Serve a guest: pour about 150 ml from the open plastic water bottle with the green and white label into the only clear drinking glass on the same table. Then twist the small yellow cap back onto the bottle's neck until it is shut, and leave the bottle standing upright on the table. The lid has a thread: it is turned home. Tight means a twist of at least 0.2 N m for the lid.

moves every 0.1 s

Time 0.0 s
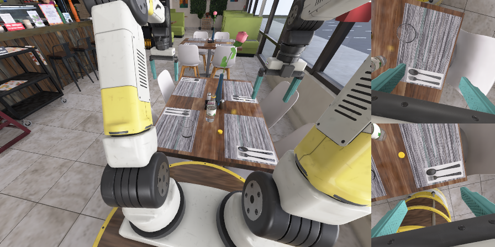C540 R583574373500600500598500479110e564481290 L471578435500600500402500521110e461497348

R500499499 L500499499
R498502502502499500500
R496507506505497501500
R493511512508496501500
R491515517511495501500
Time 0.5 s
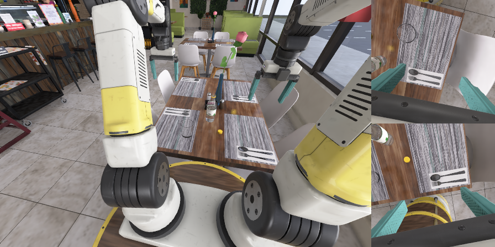C540 R581577377499600509599503483110e564481289 L471578435500600500402500521110e461497348

R489519520513493502500
R488520522515492502500
R487521524516492502500
R486521524516491502500
R486521524516491502500
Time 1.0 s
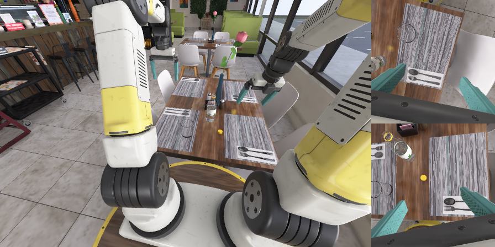C540 R574589391492593535600508501110e565482291 L471578435500600500402500521110e462497348

R486520524517492502500
R486520523516492503500
R487519523516492502500
R489517520514493502500
R492513514510495501500
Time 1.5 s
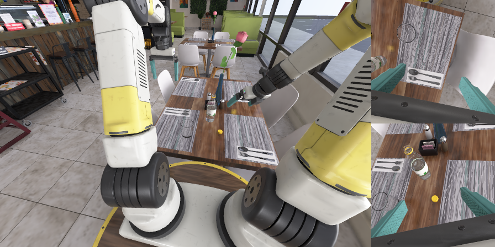C540 R567600403483580557598509517110e572485298 L471578435500600500402500521110e462497348

R494509510508496501500
R493509509508496501500
R494510509507496501500
R493510510508496502500
R492509513509495502500e577553502
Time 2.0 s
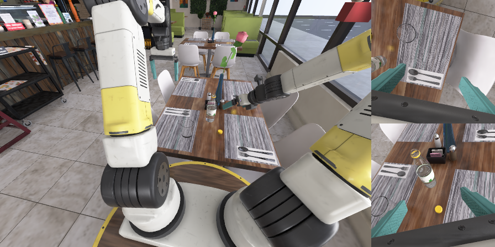C540 R564606409477572566596508525110e597498300 L471578435500600500402500521110e462497348

R493507514510495502500e567558504
R490511516512494502500e558564509
R487515519515493502500e554576514
R486515520515493502500e545579514
R488513517512494502500e532570511
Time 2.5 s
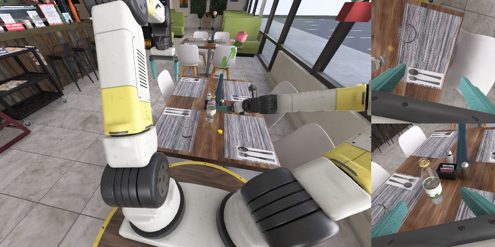C540 R558614419467554577592503538110e628534304 L471578435500600500402500521110e461497348

R491511512509495501500e520554508
R493508507507497501500e512539506
R495505503504498501500e506523504
Re502510502
hold
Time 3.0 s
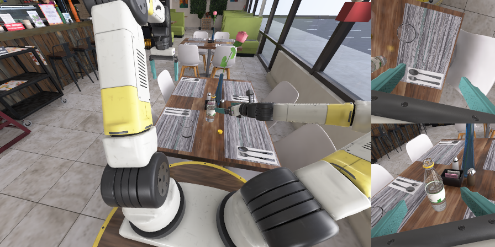C540 R556617422462547580591500542110e634552306 L471578435500600500402500521110e461497348

R500499499
hold
hold
R499499499
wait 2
R499500499500500500497
R497505504
R494512511
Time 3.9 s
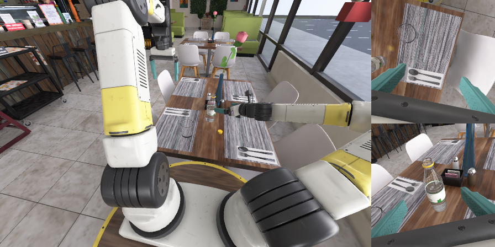C540 R555619424462547580591501542110e634553307 L471578435500600500402500521110e461497348

R491519517
R488524521501500499497
R486527526500500500497
R485528529500500500497
R484526531e484530533
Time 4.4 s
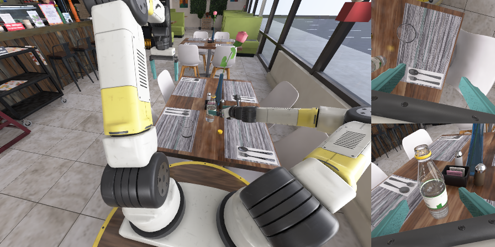C540 R548633439462547580590500543103e630567322 L471578435500600500402500521110e461497348

R484523532e482527532
R485518529e481520529
R487514524e483515524
R491509517
R494506511
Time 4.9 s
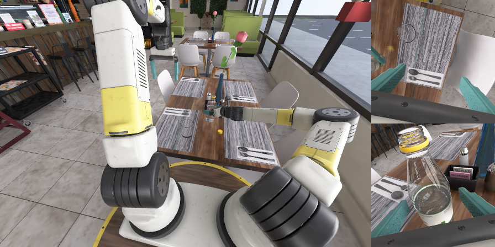C540 R542642452462547580590500543103e622577335 L471578435500600500402500521110e461497348

R497503506
R497501503
R499500501
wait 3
R500499499500500500497
hold
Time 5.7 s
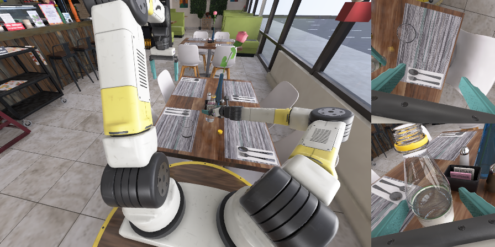C540 R541643454462547580591500543103e620578337 L471578435500600500402500521110e461497348

hold
hold
R499499499500500500497
R499499499500500500497
R500499499500500500497
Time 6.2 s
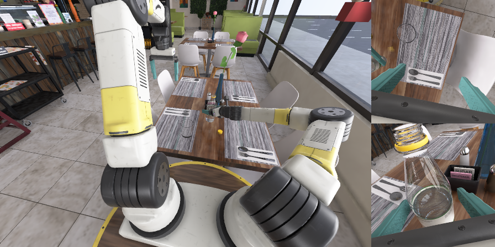C540 R541643454462547580590500543096e620578337 L471578435500600500402500521110e461497348

R500499499500500500497
R500499499500500500497
R500499499500500500497
R500499499500500500497
R500499499500500500497
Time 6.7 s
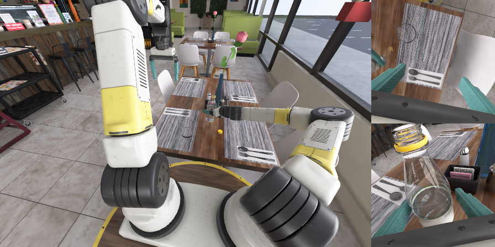C540 R541643454462547580590500543088e620577337 L471578435500600500402500521110e461497348

R499500499500500500497
R499500499501500500497
R500499500501500500497
R500499499500500500497
R500498499500500500497
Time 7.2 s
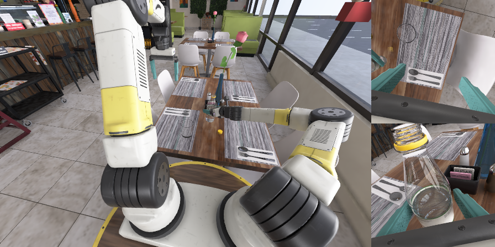C540 R541643454462547580590500543081e620578337 L471578435500600500402500521110e461497348

R499499499500500500497
R500499499500500500497
R500499499500500500497
R500499499500500500497
R499499499500500500497
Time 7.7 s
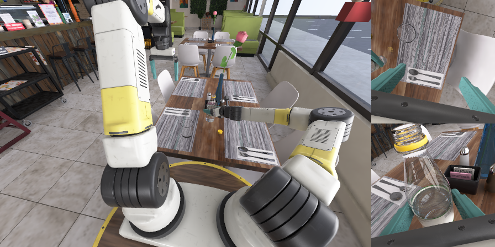C540 R541643454462547580590500543073e620578337 L471578435500600500402500521110e461497348

R500499499500500500497
R500499499500500500497
R500500499500500500497
R499500499500500500497
R499499499500500500497
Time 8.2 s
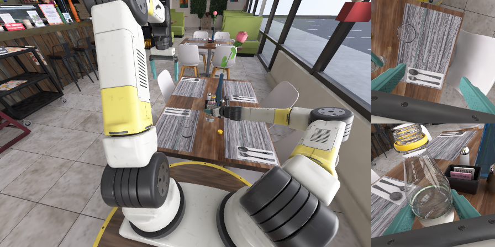C540 R541643454462547580590500543066e620578337 L471578435500600500402500521110e461497348

R500499499500500500497
R500499499500500500497
R500499499500500500497
hold
R499499499500500500497
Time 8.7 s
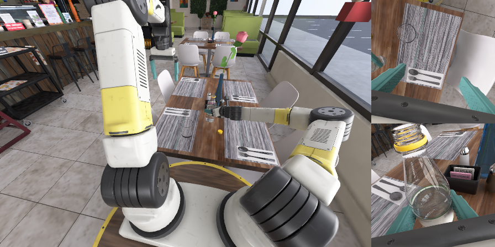C540 R541643454462547580590500543062e620577337 L471578435500600500402500521110e461497348

hold
R499499499500500500497
hold
R500499499500500500497
hold
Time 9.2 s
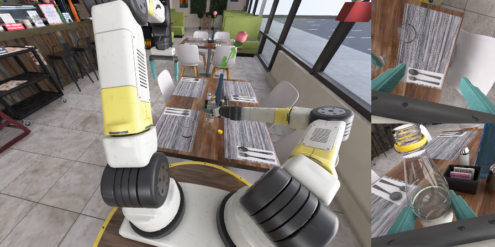C540 R541643454462547580591500543060e620577338 L471578435500600500402500521110e461497348

R500499499500500500497
R500498499 L500500498500500500460
R499491499501500499500 L504500496500497500460
R498483498502499497497 L510500495500494500460
R496483497505498494500 L516501493500491500500
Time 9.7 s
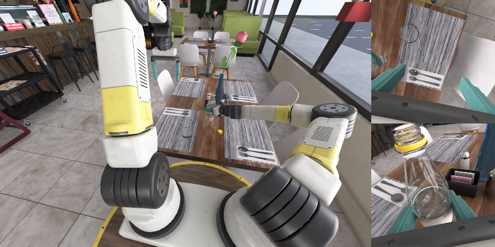C540 R541638454463547581590496543059e620574338 L474579434500600500401500515102e462496347

R495487496508497491500e500502500 L520502491501489500500
R493492495509497488500e499507501 L522502489501487500460
R492494494510497487500e497506503 L524502488500486500480
R491496494510496486500e497505504 L525503489500485500500
R491496494510496486500e496504504 L525503489500485500500
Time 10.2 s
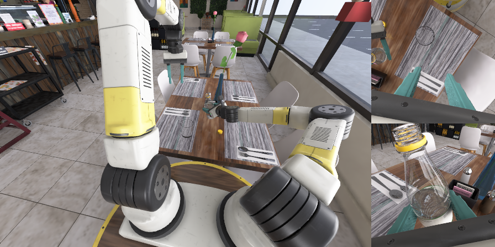C540 R537636451468540586583467546059e620576338 L487581428499600500401500489050e467494344

R491495494510496487500 L525502488500485499500
R491495494510496487500 L525502488500485499500
R491497494510496486500 L525502489500486500500
R491498494510496486500 L525503489500486500500
R492498494510496487500 L525503488500485500500
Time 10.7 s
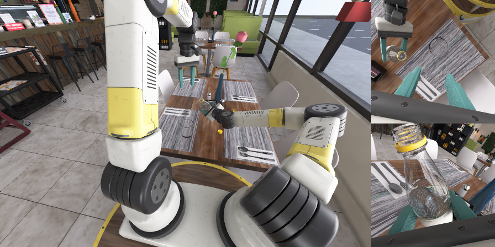C540 R532634449471532590567439543059e617576341 L501582422500600500408500461050e473492341

R491500494510496487500e495508505 L525502488500485500500
R491501494510496486500e494509506 L525502489500486500500
R491503494510496486500 L524503489500486500500
R491503494510496486500 L525503489500485500500
R490503493510496486500 L525502488500485499500
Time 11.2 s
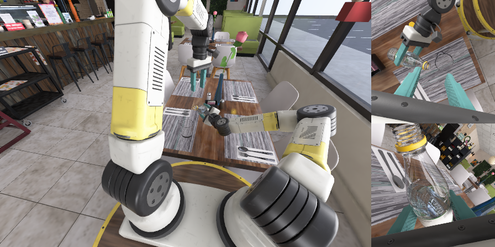C540 R527636446471522593544417533059e614579344 L516584416500600500423500437050e479492339

R490502493510497487500 L524502488500485499500
R491502494510497487500 L523502489500486500500
R492502495509497488500 L521503491500488500500
R494501496507497491500e495505504 L518502492500490500500
R495500496505498493500e497505502 L512501494500493500500
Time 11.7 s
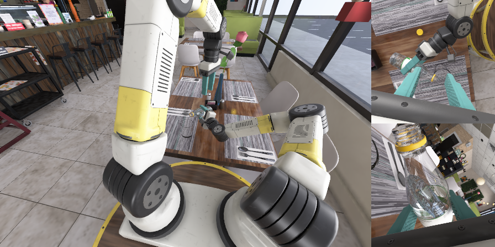C540 R523638443470514594523405521059e611581347 L527586411500600500439500421050e485492337

R496500497503499495500 L508500495500495500500
R497499498502499497500 L503500497
hold
hold
hold
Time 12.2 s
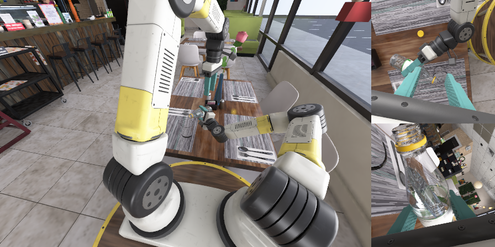C540 R522638443469513594519404519059e610581348 L529586411500600500442499419050e486492337

hold
hold
L499498498
hold
hold
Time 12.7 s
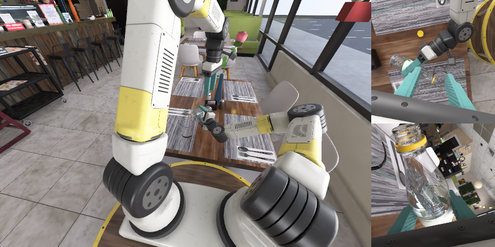C540 R522638443469513594519404519059e610581348 L528585410500600500442500419050e486492337

hold
hold
hold
hold
hold
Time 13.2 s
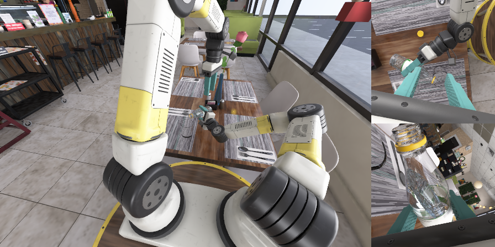C540 R522638443469513594519404519059e610581348 L528586410500600500442500419050e486492337

hold
hold
hold
hold
hold
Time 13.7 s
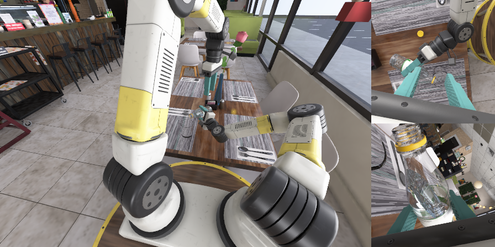C540 R522638443469513594519404519059e610581348 L528586410500600500442499419050e486492337

hold
hold
hold
hold
hold
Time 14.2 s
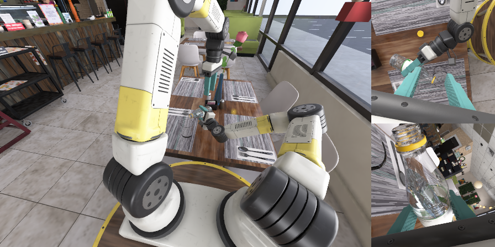C540 R522638443469513594519404519059e610581348 L528586410500600500442499419050e486492337

hold
hold
hold
hold
hold
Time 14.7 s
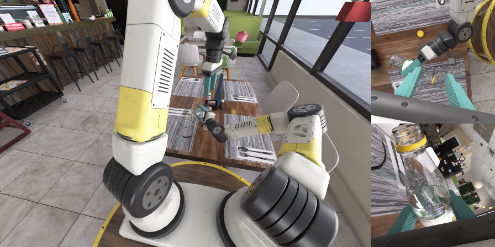C540 R522638443469513594519404519059e610581348 L528586410500600500442500419050e486492337

hold
hold
hold
hold
R500496500504500497500
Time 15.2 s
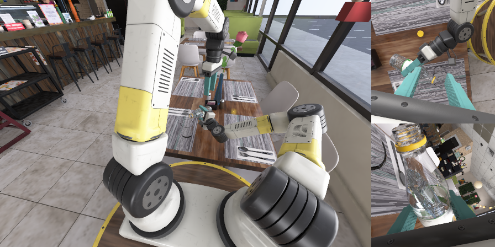C540 R522638443469512594519404519059e610581348 L528586410500600500442500419050e486492337

R500493500507500494500
R500491500507500493500
R500491500507500493500
R500491499507500494500
R500491499506500494500
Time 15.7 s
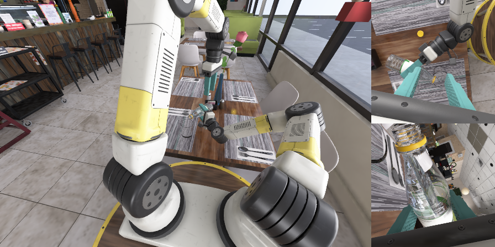C540 R523634443470504595507400506059e608580349 L528586410500600500442499419050e486492337

R499491499505500495500
R499492499505500495500
R499493499505500495500
R499494499505500496500
R499494499504500497500e499503500
